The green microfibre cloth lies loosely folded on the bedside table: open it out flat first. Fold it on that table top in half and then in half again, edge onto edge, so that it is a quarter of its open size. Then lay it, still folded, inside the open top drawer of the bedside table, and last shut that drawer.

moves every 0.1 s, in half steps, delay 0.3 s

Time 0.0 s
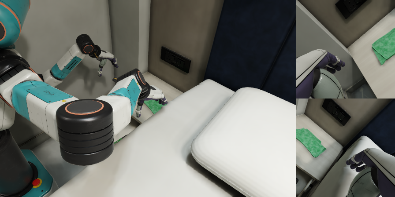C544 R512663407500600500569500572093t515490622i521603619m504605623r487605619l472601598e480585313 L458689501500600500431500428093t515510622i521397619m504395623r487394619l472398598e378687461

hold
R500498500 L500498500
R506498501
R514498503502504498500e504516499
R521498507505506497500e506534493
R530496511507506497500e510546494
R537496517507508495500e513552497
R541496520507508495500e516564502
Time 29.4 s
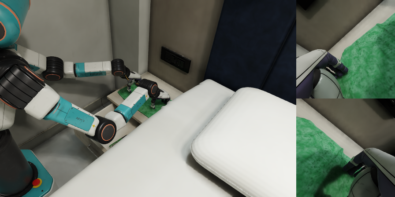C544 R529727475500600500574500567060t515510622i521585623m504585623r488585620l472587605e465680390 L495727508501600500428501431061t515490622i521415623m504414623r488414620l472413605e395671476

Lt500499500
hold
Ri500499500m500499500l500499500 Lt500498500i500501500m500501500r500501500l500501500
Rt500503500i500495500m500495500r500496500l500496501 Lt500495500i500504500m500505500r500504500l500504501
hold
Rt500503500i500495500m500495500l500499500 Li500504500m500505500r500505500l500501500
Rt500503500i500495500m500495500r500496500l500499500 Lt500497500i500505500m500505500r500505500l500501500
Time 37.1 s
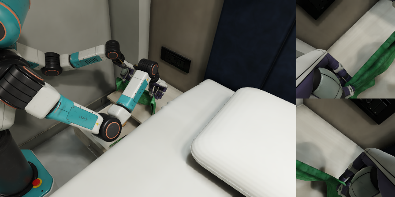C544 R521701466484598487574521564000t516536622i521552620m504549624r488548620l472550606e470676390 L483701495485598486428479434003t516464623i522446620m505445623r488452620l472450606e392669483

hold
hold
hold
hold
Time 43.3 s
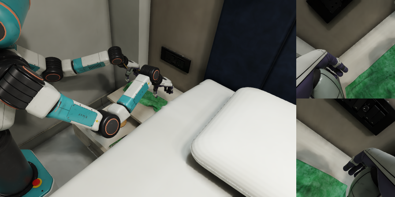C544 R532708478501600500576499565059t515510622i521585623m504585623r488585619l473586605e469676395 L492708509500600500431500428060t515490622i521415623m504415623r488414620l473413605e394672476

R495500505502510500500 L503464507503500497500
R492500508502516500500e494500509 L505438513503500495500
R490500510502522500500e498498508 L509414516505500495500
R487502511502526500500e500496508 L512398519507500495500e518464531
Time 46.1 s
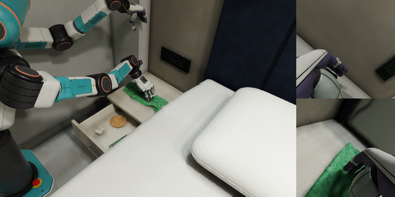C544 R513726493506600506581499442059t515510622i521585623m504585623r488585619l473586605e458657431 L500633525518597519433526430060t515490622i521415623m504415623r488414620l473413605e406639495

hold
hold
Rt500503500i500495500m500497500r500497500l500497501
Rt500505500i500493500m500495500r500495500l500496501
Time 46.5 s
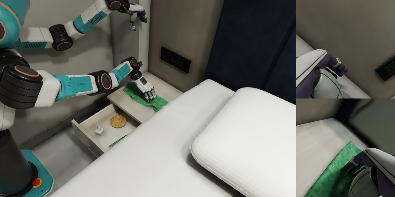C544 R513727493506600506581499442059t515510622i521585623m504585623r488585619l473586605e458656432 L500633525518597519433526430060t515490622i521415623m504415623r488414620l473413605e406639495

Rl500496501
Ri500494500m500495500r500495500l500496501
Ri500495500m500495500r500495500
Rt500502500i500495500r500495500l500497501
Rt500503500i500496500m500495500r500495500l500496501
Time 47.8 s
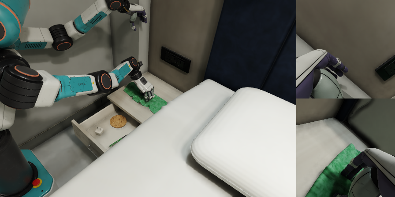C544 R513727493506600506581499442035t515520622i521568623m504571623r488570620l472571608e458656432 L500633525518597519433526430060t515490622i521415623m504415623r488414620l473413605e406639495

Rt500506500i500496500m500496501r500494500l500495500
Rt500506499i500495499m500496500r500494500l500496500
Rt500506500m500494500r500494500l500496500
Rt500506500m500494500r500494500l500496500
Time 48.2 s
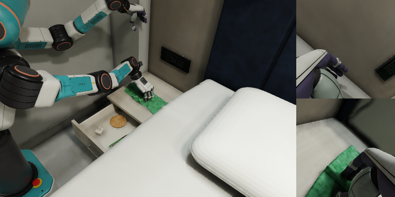C544 R513727493506600506581499442024t515525622i521563623m504566623r488563620l472564608e458656432 L500633525518597519433526430060t515490622i521415623m504415623r488414620l473413605e406639495

Rm500495500r500494499l500496500
Rt500506500m500495500r500493499l501495499
Rt499507499m500495500r500494500l501495499
Rt499507499m500495500r500495500
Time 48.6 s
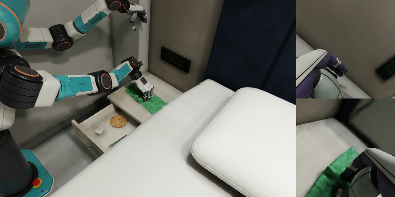C544 R513727493506600506581499442015t515530622i521559622m504560623r488557620l472560608e458656432 L500633525518597519433526430060t515490622i521415623m504415623r488414620l473413605e406639495

Rt499507499m500494500r500496500l500499500
Rt500507499i500505501m500494499
Rt500502499m500493499
Rt500508497i500501500m501496498r500503500
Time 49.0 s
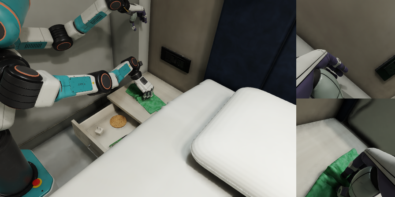C544 R513727493506600506581499442008t515534623i521559622m504555624r487550620l473554607e458656432 L500633525518597519433526430060t515490622i521415623m504415623r488414620l473413605e406639495

Rt501513495i500495499m501495497
R498504500t501517494i500493499m501495497
hold
hold
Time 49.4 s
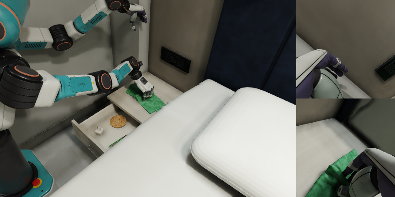C544 R513727493506600506581499442008t515535623i521563623m504553624r487549620l473554607e458656432 L500633525518597519433526430060t515490622i521415623m504415623r488414620l473413605e406639495

Ri500496499l500499500
Rt501515494m501493497
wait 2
R500492500i499496499
R500482500
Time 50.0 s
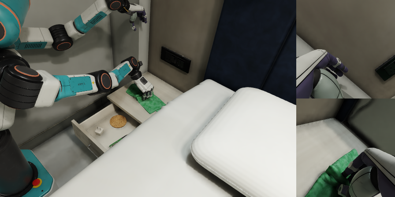C544 R513727493506600506581499442005t516537622i521559622m504554624r487551620l472553607e458655432 L500633525518597519433526430060t515490622i521415623m504415623r488414620l473413605e406639495

R500464500e519510478
R500448498r500499500e531506474
R500440498e530500478
R500438500e524496485
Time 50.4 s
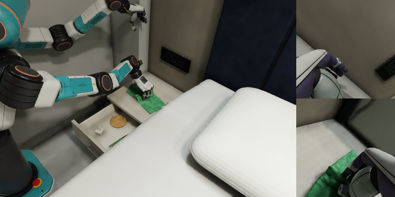C544 R513723493506600506581499442005t516537622i521559622m504554624r487551620l472553607e460657429 L500633526518597518433526430060t515490622i521415623m504415623r488414620l473413605e406639495

R500436502498498500500e519494490
R502436502497496497500e516490493
R502436502495494495500
R502438502493492494500t501515495
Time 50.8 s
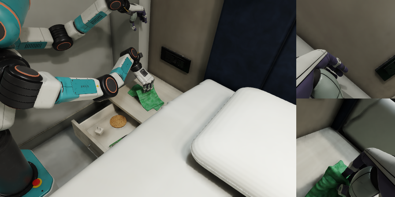C544 R513711493506600506582499442005t516537622i521559622m504554624r487551620l472553607e465657426 L500633525518597518433526430060t515490622i521415623m504415623r488414620l473413605e406639495

R501440504493490496500
R503442505495488497500
R503452505495484497500
R505468505494478499500
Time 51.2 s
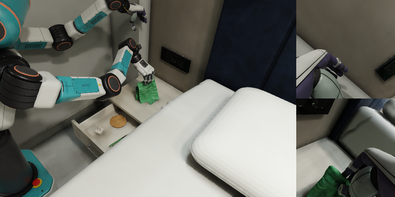C544 R514698493509600502584494447004t516538622i521560622m504554624r487551620l472553607e468655425 L500633525518597518433526430060t515490622i521415623m504415623r488414620l473413605e406639495

R509480506496472501500
R509490506500468502500
R509496506499466504500
R510496509499464504500e525500473
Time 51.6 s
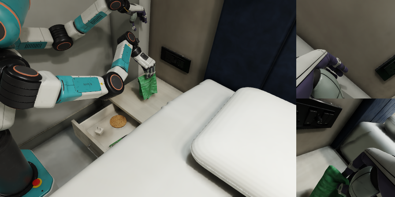C544 R515688495510599500592490463004t516538623i521560622m504555624r487550620l472553607e472653423 L500633525518597518433526430060t515490622i521415623m504415623r488414620l473413605e406639495

R510496509499464504500
R511496507499464504500
R509496506499464504500
R509496506499466504500
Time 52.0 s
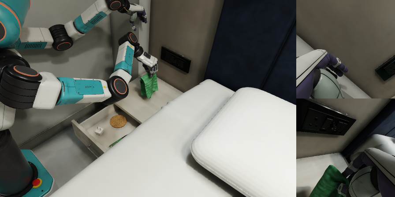C544 R517687496507600501599493489004t517538623i521560622m504555624r487550620l472553607e477653417 L500633525518597519433526430060t515490622i521415623m504415623r488414620l473413605e406639495

R510496509497466503500
R510496509499464504500
R511494507499464504500
R509496506499466504500
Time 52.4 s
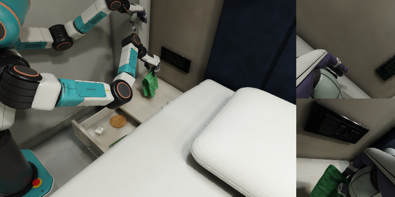C544 R519687498504600501599495513003t518539622i521560622m504554624r487550620l472553607e480654413 L500633525518597518433526430060t515490622i521415623m504415623r488414620l473413605e406639495

R508494508500466502500
R508496508500468502500
R507496506500478502500
R505498503500486502500
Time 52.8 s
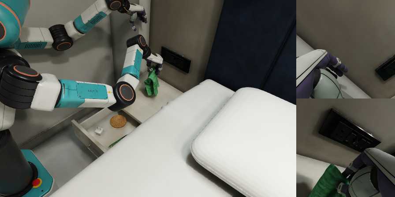C544 R521686500502600501592498539003t518539622i521560622m504554624r487550620l472553607e483653409 L500633525518597518433526430060t515490622i521415623m504415623r488414620l473413605e406639495

R502498500500492502500
hold
hold
hold
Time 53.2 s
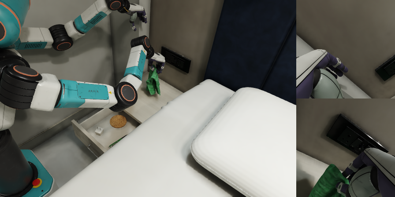C544 R523686501500600500585500553003t519539622i521560622m504554624r487550620l472553607e485651407 L500633525518597519433526430060t515490622i521415623m504415623r488414620l473413605e406639495

R500498500
hold
hold
hold
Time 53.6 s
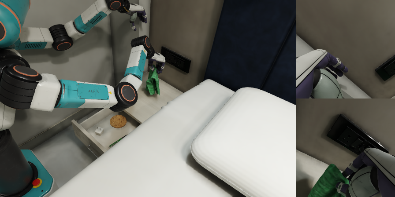C544 R523686501500600500584500554003t519539622i521560622m504554624r487550620l472553607e485651407 L500633525518597519433526430060t515490622i521415623m504415623r488414620l473413605e406639495

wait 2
Re493508503
Re479522510
Re468532515
Re465532519
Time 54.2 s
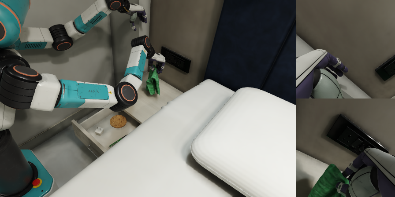C544 R523686501500600500584500553003t519539622i521560622m504554624r487550620l472553607e485651407 L500633525518597519433526430060t515490622i521415623m504415623r488414620l473413605e406639495

Re463530520
Re460528522
Re460524524
Re462520522
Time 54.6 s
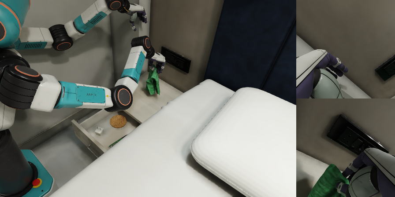C544 R523686501500600500584500554003t519539622i521560622m504554624r487550620l472553607e477659411 L500633525518597518433526430060t515490622i521415623m504415623r488414620l473413605e406639495

hold
hold
hold
hold
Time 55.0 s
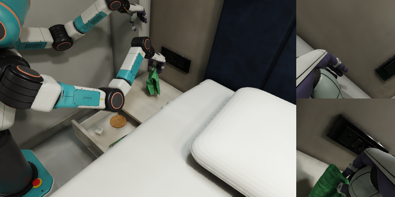C544 R523686501500600500584500554003t519539622i521560622m504554624r487550620l472553607e471662415 L500633525518597519433526430060t515490622i521415623m504415623r488414620l473413605e406639495

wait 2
R497504497503502497500
R493512494504504493500
R488522491507504487500e499526467
R480528487510504482500e505532450
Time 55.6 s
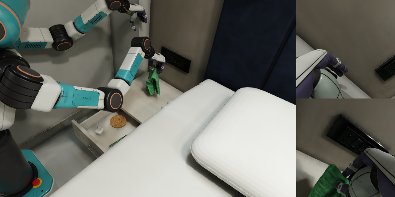C544 R523686501500600500585499553003t519539622i521560622m504554624r487550620l472553607e470664415 L500633525518597519433526430060t515490622i521415623m504415623r488414620l473413605e406639495

R474534480510502482500e501536443
R468536480510500484500e490540446
R466534478512500484500e479540450
R464534477510500484500e474540451
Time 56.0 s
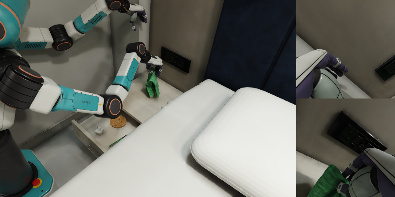C544 R520692499511599506585487550003t519539622i521561622m504554624r487550620l472553607e469670405 L500633525518597518433526430060t515490622i521415623m504415623r488414620l473413605e406639495

R465532476510500484500e471538455
R465536476510500484500e460540458
R467536476510500482500
R466536478510500484500
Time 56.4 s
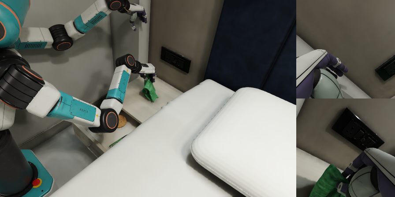C544 R514698495522597513583474549003t519539622i521561622m504554624r487550620l472553607e466677397 L500633525518597519433526430060t515490622i521415623m504415623r488414620l473413605e406639494

R468536478510500484500
R468536476510500484500
R467536476510500484500
R466536478510500484500
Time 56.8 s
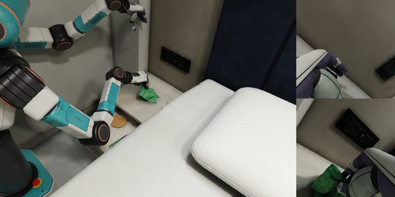C544 R506706490534592520579460547003t519540622i521561622m504554624r487550620l472553607e458685387 L500633525518597518433526430060t515490622i521415623m504415623r488414620l473413605e406639495

R468534480508500483500
R470532481507500485500
R471528481507500487500
R473526482507500489500e482506480
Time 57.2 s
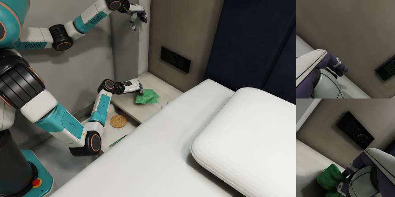C544 R500714485545585527573447543003t519540622i521561623m504555624r487550620l472553607e450690379 L500633525518597518433526430060t515490622i521415623m504415623r488414620l473413605e406639494

R475526482506500491500e488506483
R479522485506502491500e487506485
R484518488504502493500e488504491
R489508493503500495500
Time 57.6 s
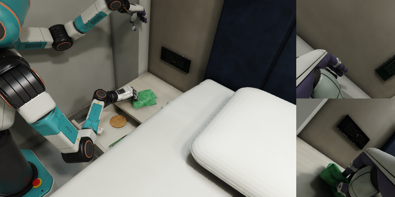C544 R493721481554578532567437540003t519540622i521562623m504555624r487550620l472553607e444692372 L500633525518597519433526430060t515490622i521415623m504415623r488414620l473413605e406639494

R495504497
R498502498
hold
hold
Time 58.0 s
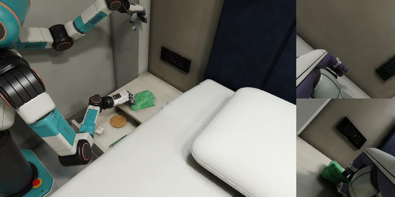C544 R490724479558574534564433537003t518540622i521562623m504555624r487550620l472553607e442693371 L500633525518597519433526430060t515490622i521415623m504415623r488414620l473413605e406639495

Rm500492497r500501500
Rt497504497i500498499m500499498r500506501l499505501
Rt497490499i500507500m500513500r500516501l500511501
Rt497481500i500512500m500516499r500525501l499518501
Rt497480501i500513501m500520500r501515499l500516500
Rm500511499l501510500
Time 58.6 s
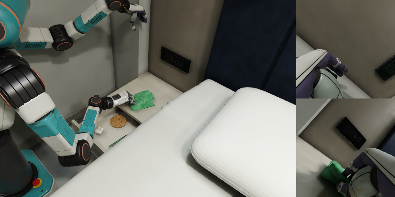C544 R490725478558574534564433537004t518540621i521562623m504556624r487554620l472556607e442693371 L500633525518597519433526430060t515490622i521415623m504415623r488414620l473413605e406639495

Rt500494500i500503500m500505499r500503499l501508499
hold
Rt500495501
hold
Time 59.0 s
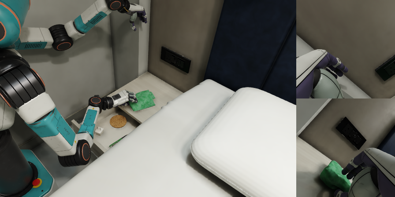C544 R490724478558574534564433537036t515524622i521575623m504575624r488572620l472572608e442693371 L500633525518597519433526430060t515490622i521415623m504415623r488414620l473413605e406639495

R498498500t499494501
hold
R498496498t500494501
R497494497t500494501
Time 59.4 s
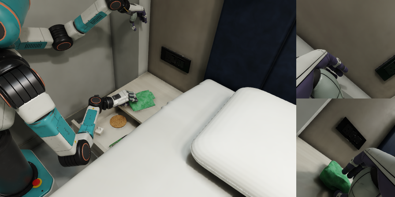C544 R490724478558574534564433537038t515523622i521575623m504575623r487575620l472577607e442693371 L500633525518597519433526430060t515490622i521415623m504415623r488414620l473413605e406639495

R495492497t500494501
R489492493500500502500
R484490488
R479486485498500502500t500499500
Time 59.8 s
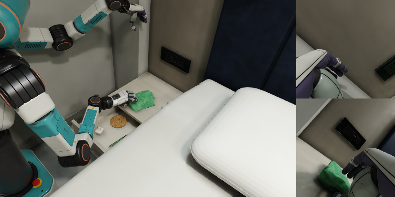C544 R489724478558574534564433537041t515519622i521575623m504575623r487575620l472577607e442693370 L500633525518597518433526430060t515490622i521415623m504415623r488414620l473413605e406639495

R477486484497500503500t500503499
R481482485496500507500t500504499
R486478489493500513500
R495472497487500520500t500502500
